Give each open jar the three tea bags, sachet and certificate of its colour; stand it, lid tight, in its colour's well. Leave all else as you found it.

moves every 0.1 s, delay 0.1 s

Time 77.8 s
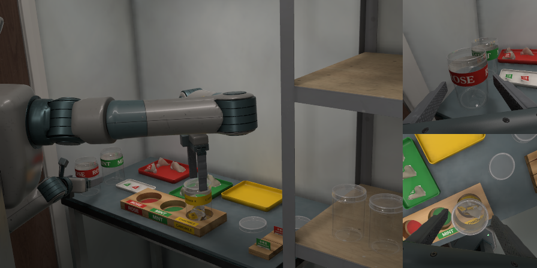C518 R485673672500600500528500404099e513598592 L382698745520527594598500479106e298707643

R489466545501507500460 L503501516
R485479563501509500460 L501500509500500500460
R482493576501511500472 L500500503500500500460
R480502582502512500500 L499500501500500500470
R480511582503513500500e489527581
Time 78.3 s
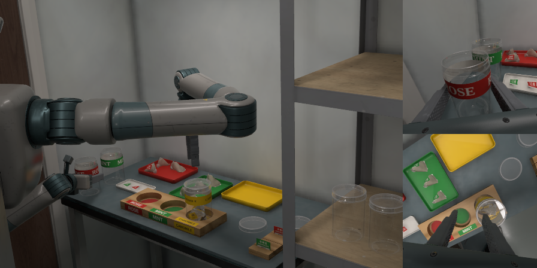C518 R481665693500600501517501402041e513608618 L384698750520527594598500479081e299706646

R480518581503513500500
R480524580503512500500
R481528580503512500500 L500499499
R481530580503512499500 L503493497500502500500
R482531580503513499500 L509488494500505500500
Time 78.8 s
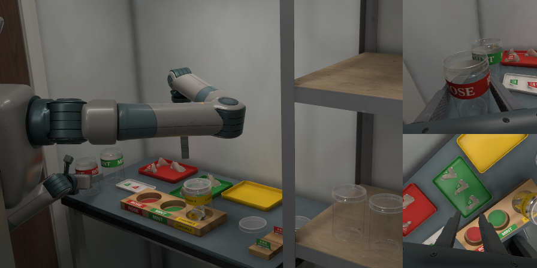C518 R472675728499600504498504400041e504618648 L384698749521527594598500478079e299706646

R482532579503513499500 L521487489500508500500
R482532579504513499500e458518565 L533490484500509500500
R482532579504512498500e453515564 L543494479500510499500
R483531579504512498500e448512563 L548497476500511499500
R484530575504512498500 L549498475500512500500
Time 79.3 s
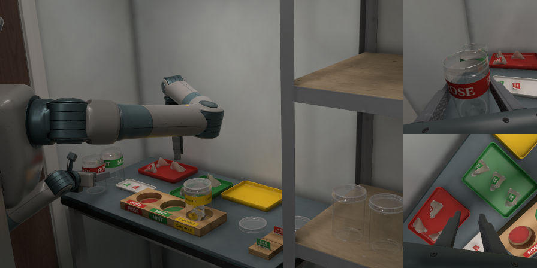C518 R465688760500600506481506402041e487625674 L397695744532527591594499467079e303705648

R485527570503511498500 L548499476500511500500
R488521556503509498500 L542500478500510500500
R491516541503506499500 L533502482500508500500
R495509524503504499500 L522507487500506500500
R498504511502502499500 L513510492
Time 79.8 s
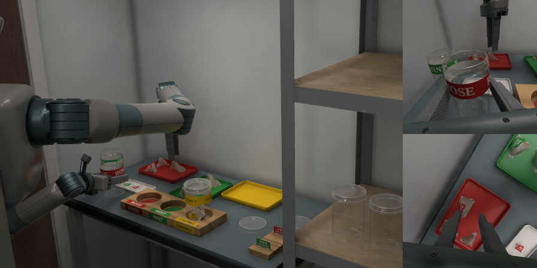C518 R460696782502600509470509405041e468627691 L413696736543527586590500456079e309704649

L506509495
hold
L500501499
hold
hold
R501511500
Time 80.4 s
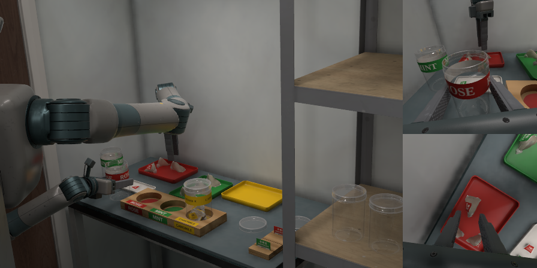C518 R459697783503600510469510405041e467627692 L415698735544527586589500454079e309704648

R503524500
R502532500
R501532500
R500522500
R499513499500500499497
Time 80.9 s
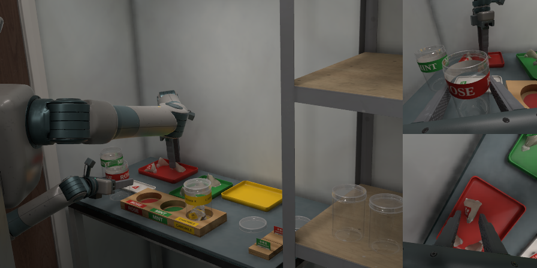C518 R461708784503600509469510405041e464632692 L415698735544527586589500454079e309704648

R499505499500500499496
R499502499501500500497
hold
R499499499500500500497
hold
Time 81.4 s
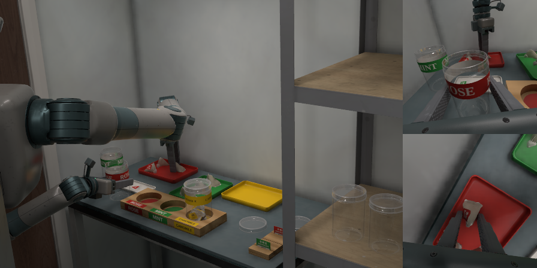C518 R461709784503599510469510405033e464633692 L415698735544527586589500454079e309704648

R499499499500500500497
hold
hold
hold
R499499499500500500497
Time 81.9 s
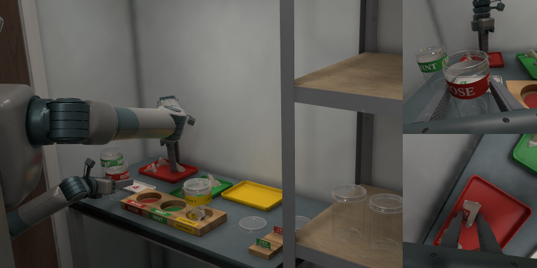C518 R461709784503599510469510405030e463633692 L415698735544527586589500454079e309704648

R499499499500500500496
R499499499500500500508
R499499499500500500508
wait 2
R498487498500500500508
R496474496e508486499
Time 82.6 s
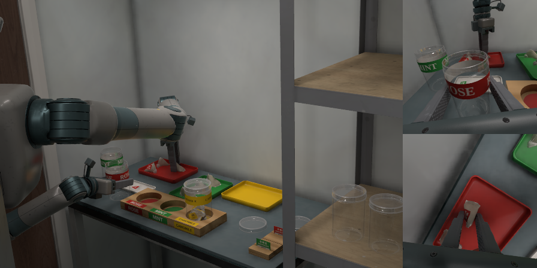C518 R461709784503599510469510405027e464633692 L415698735544527586589500454079e309704648

R489458489500499500500e517482494
R479449479499498500508
R467449466498496500500
R457453456497495501500
R451458450496495501500
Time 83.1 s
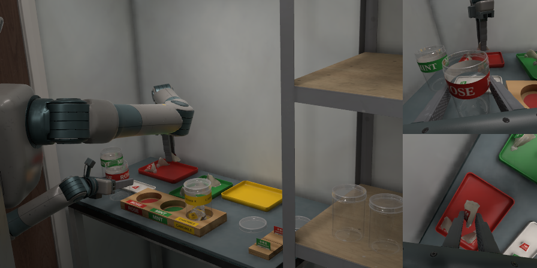C518 R454693777503599510472510405025e473627687 L415698735544527586589500454079e309704648

R448461446496494501508
R447463445496494501500e513491491
R446466444495494501500
R445470443495494501500
R444475443495494501508
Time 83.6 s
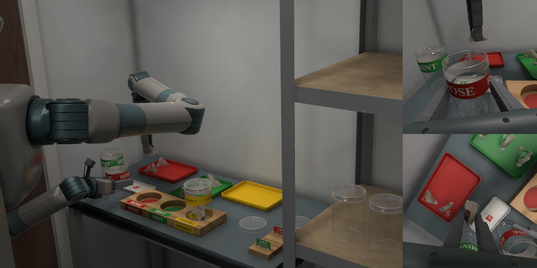C518 R434678756502600506479506402024e479624682 L415698735544527586589500454079e309704648

R444482443496494501500e500494502
R447491445496494501500e498493504
R455505454497495501500e498497503
R465519464497496501500
R477532477
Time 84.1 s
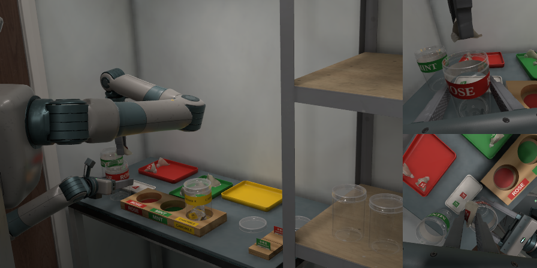C518 R413675734501600502487502401023e479623683 L415698735544527586589500454079e309704648

R486541486498499501508
R493547493
R496551496
R498552498
R500551499
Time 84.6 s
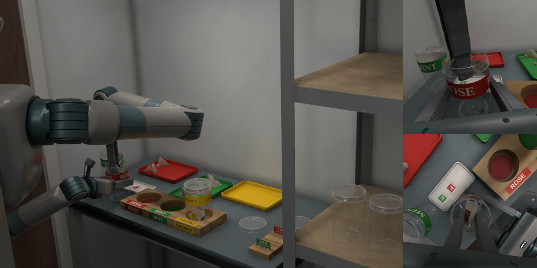C518 R410694731500600499488499401022e478633681 L415698735544527586589500454079e309704648

R502544499
R503534499
R503521499
hold
hold
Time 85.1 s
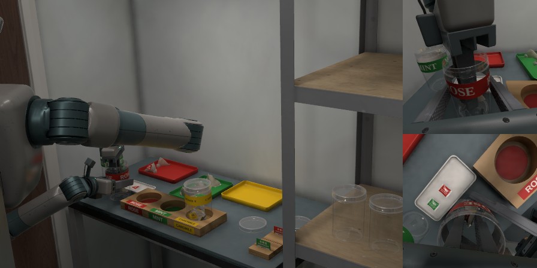C518 R411707731500600500488500401022e477640678 L415698735544527586589500454079e309704648

hold
hold
hold
R499499499500500500510
R499499499500500500509
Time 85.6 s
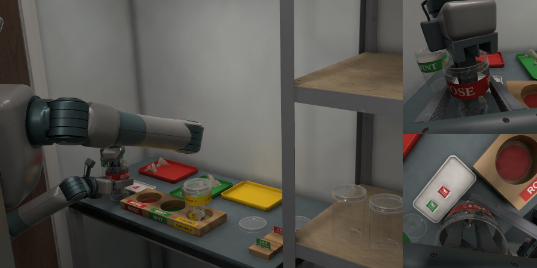C518 R411708731500600500488500401032e477640678 L415698735544527586589500454079e309704648

hold
hold
R499493499
R499481499
R499464500
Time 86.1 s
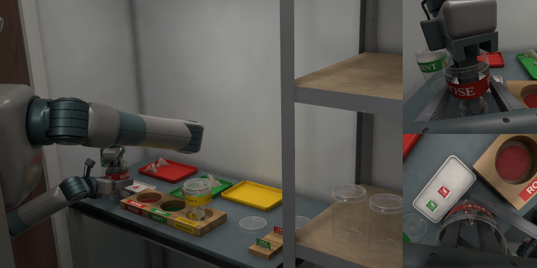C518 R411706731500600500488500401031e478639678 L415698735544527586589500454079e309704648

R499447500
R499434500
R499425499
R502426504500501499500
R507434512500503499500e501455513
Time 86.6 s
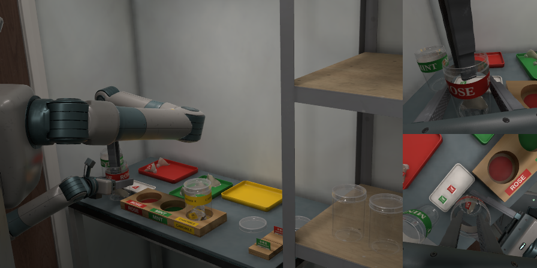C518 R411681731500600500488500401031e479628682 L415698735544527586589500454079e309704648

R515450526500506500510e499459512
R524467543500510500500e496466512
R530483556500514500500
R534495564500516500500
R536507566500517500500
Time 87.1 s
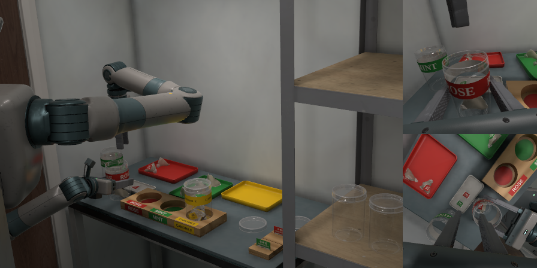C518 R420668748500600500474500403041e477616687 L415698735544527586589500454079e309704648

R536521564501518499500
R533536559501518499500
R529550552501518499500
R526557546501517499500
R523558540502516499500
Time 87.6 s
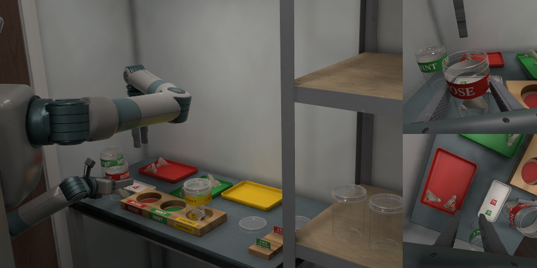C518 R433682772499600499451498413041e466620694 L415698735544527586589500454079e309704648

R519551532502513498500e470517516
R514540524502510498500
R509526516
R505515508501503499500
hold
